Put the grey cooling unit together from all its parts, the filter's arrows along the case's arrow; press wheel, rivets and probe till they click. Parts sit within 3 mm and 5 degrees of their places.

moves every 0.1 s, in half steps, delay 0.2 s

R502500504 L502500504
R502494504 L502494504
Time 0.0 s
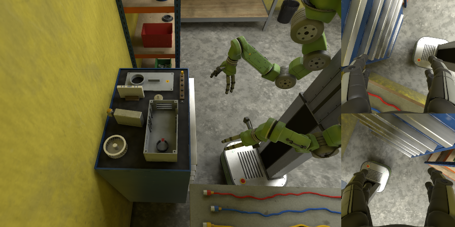C557 R572726452481598489451500587126t518426647i518574647m482574647r482426647e650698435 L580726355478594526594514530126t518574647i518426647m482426647r482574647e661705340

R501484502e498484501 L501482502e497484499
R503472501e498472501 L503472501e498470501
R503472501e498470501 L503472501e500468500
R502486504e498484501 L504484503
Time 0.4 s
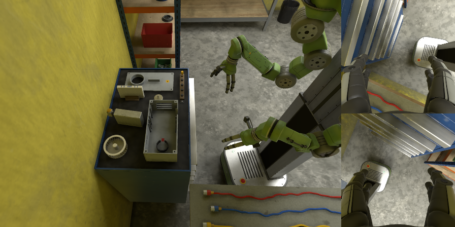C557 R572724452481598490451500587126t518426647i518574647m482574647r482426647e650697435 L579723355478594526594514530126t518574647i518426647m482426647r482574647e661704340

hold
hold
L499500503
hold
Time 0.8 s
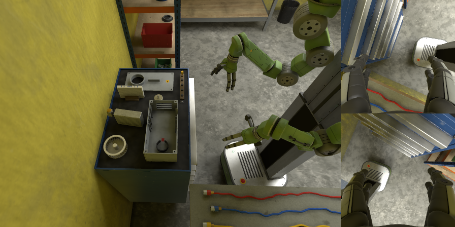C557 R572721452481598490451500587126t518426647i518574647m482574647r482426647e650693435 L580721355478594526594514530126t518574647i518426647m482426647r482574647e661699340

R502498504t500502500i500498500m500498500r500502500 L501498502t500498500i500502500m500502500r500498500
R497488504501494502500t500508500i500492500m500492500r500508500 L498490501496506502500t500492500i500508500m500508500r500492500
R490478508503486501500t500512500i500488500m500488500r500512500 L493478499496514505500t500488500i500512500m500512500r500488500
R477458512507470501500t500511500i500489500m500489500r500511500 L480458497491526509500t500489500i500511500m500511500r500489500
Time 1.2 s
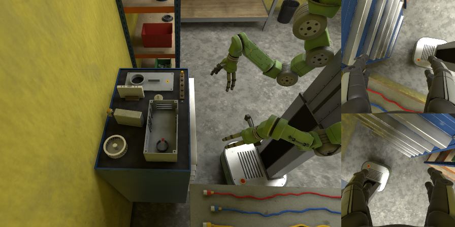C557 R572721452481598490451500587126t518428647i518572647m482572647r482428647e650693435 L579721355478594526595514529126t518573647i518428647m482428647r482572647e661699340

R465442519511456503500t500508499i500490499m500490499r500511499 L468444492486538512500t500492500i500511500m500511500r500489500
R454434520512446505500t500506500i500489500m500489500r500511500 L460436490483550514500t500494500i500511500m500511500r500489500
R452436521514442504500t500505500i500489500m500489500r500511500 L458436486481556515500t500495500i500511500m500511500r500489500
R453440519514440504500t500506500i500488500m500488500r500512500 L459440484479556516500t500495500i500511500m500511500r500489500
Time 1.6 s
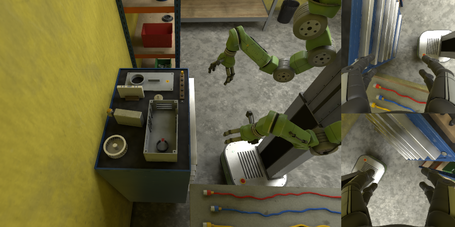C557 R567711455482598491431494573100t518441647i518557647m482557647r482443647e644688437 L574712354477594524597522507101t518559647i518442647m482442647r482558647e655696340

R454446516514438504500t500507500i500489500m500489500r500511500 L463446482480556518500t500493500i500511500m500511500r500489500
R456454515514438504500t500508500i500489500m500489500r500511500 L464452481479558516500t500492500i500511500m500511500r500489500
R457460512514438504500t500509500i500495500m500495500r500505500 L464458481479558516500t500491500i500511500m500511500r500488500
R457466510514438504500t500509500i500495500m500495500r500505500 L466464480478558514500t500491500i500512500m500512500r500488500
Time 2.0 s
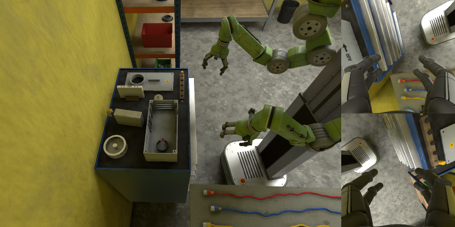C557 R556700458484598493408487536078t518449647i518544647m482544647r482457647e633676441 L566700350475595521589531465080t518551647i518456647m482456647r482544647e645686340

R458472507514438504500t500509500e451478511 L468470479478558514500t500491500i500512500m500512500r500488500
R460476506513440502500t500501500i500492499m500492499r500508499 L470474478480558513500t500492500i500512500m500512500r500488500
R461480503513440502500t500516497i500473493m500473493r500527493 L469478476480558513500t500489500i500507500m500507500r500494500
R464484501514438501500t500502500i500498500m500498500r500502500e457486505 L472482474477556512500t500488500i500506500m500506500r500494500
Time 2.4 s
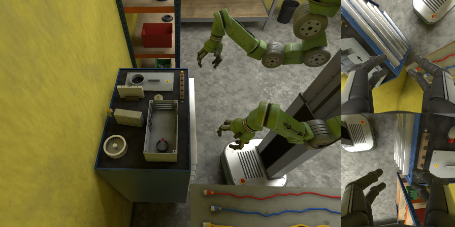C557 R547693460485599495402484492061t518460647i518538647m482538647r482462647e624668443 L558693345474595517563530428055t518540647i518469647m482469647r482530647e639678339

R465486499512438500500t500501500i500508501m500508501r500492501 L477484474477556512500t500487500i500504500m500504500r500496500
R466488496512438500500t500495501e458490502 L478486473477556512500t500496499i500508498m500508498r500492498e487492498
R468490492512438500500i500507501m500507501 L478488473476558511500t500483494i500526490m500526490r500474490
R469492489512438500500 L479488470477558508500t500496499i500504499m500504499r500496499
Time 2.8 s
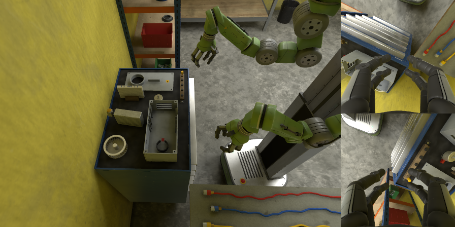C557 R539690459487599497415487449052t518464646i518533646m482533646r482468646e615664445 L552690339472595514526521406033t518526647i518477647m482477647r482523647e635673338

R470492487511438499500e466488496 L483490468477558508500t500486496i500514495m500514495r500486495e484488495
R472494486511438499500 L484494467475556509500t500505503i500486505m500486505r500514505e480498493
R473496485511438499500e480496497 L487494468475556509500e479500491
R476496481511438499500e471492493 L489494467477558508500t500508503e479500491
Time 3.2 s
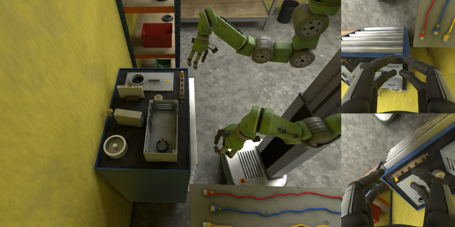C557 R532688457489599500445494417057t518463646i518537647m482537647r482463646e609661445 L547688332471595510485506401006t518514644i518492642m482492642r482508642e631669337

R477498478510438497500 L492496465476558506500
R478496476510438497500 L494496464476558506500i500498500m500498500r500502500e484500491
R480498472510438497500 L494496464476558506500
R484498470510438497500 L497498465475558504500
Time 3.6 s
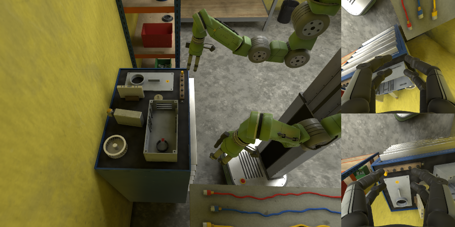C557 R527688452490599503487501401057t518463646i518537647m482537647r482463646e604658443 L545687325470595506447489416027t518522647i518478647m482478647r482522647e628669335

R484498467510438497500 L500498463473556505500e492500490
R487498464509438495500 L504496461473556505500
R489498463509440495500 L506496460474556503500
R491498459507440496500 L506498460474558503500e495498491
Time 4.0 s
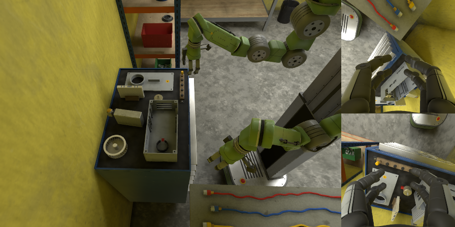C557 R522688445491599506531508405057t518463646i518537647m482537647r482463646e600655440 L544687317468595503419474447028t518522647i518478647m482478647r482522647e627669333

R493500458507438496500 L508500461474558503500e496506489
R496500455508438493500e484498479 L512500459473558501500e496508489
R498500451508438493500e482498476 L514498458473556501500e500502491
R502500446508438493500e487494475 L518500458472556499500e504502491
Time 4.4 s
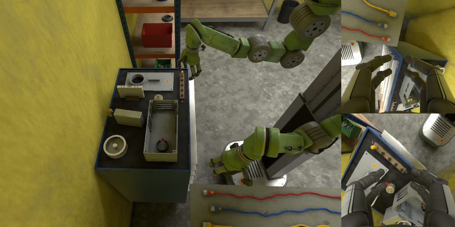C557 R520687437492599508569511428057t518463646i518537647m482537647r482463646e599652437 L544687308466594499406466489028t518522647i518478647m482478647r482522647e627669332

R505498443507438492500 L521496459472556499500e503506489
R510500440507438492500e491492471 L523498458472556499500
R513500436505438493500e493494470 L524498457472556499500e501504493
R518498429505438493500e496496468 L529500457471556497500e508506489
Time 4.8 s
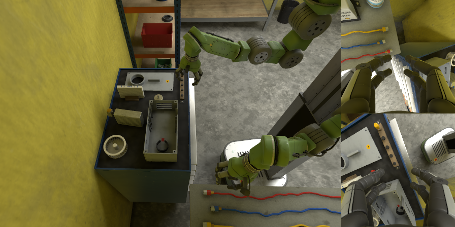C557 R520688425494599511593509466057t518463646i518537647m482537647r482463646e597650432 L547687298465594495411469533028t518522647i518478647m482478647r482522647e629670330

R522498424507440492500e497494465 L531500456473558497500e509506488
R529500420507444492500 L535500456473558497500e509508488
R532500421504450491500 L539498454473556497500
R529500436502464495500e500498470 L543498454473552497500
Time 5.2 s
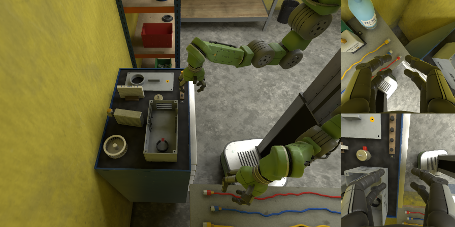C557 R523687409495599513600504509057t518463646i518537647m482537647r482463646e597649425 L553687288464593491432480571028t518522647i518478647m482478647r482522647e631671328

R521498459501480497500e497506479 L543498454475546496500
R514500483499492498500 L537498464480534497500
R505498497e495498496 L528498476487522498500e502506492
Re495496498 L518500490495510498500e495510491
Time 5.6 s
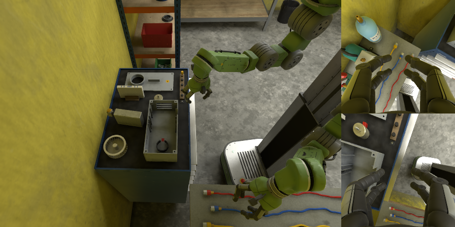C557 R528687397496599514595500531057t518463646i518537647m482537647r482463646e599648420 L561687278462592488461496592028t518522647i518478647m482478647r482522647e635671327

hold
hold
hold
hold
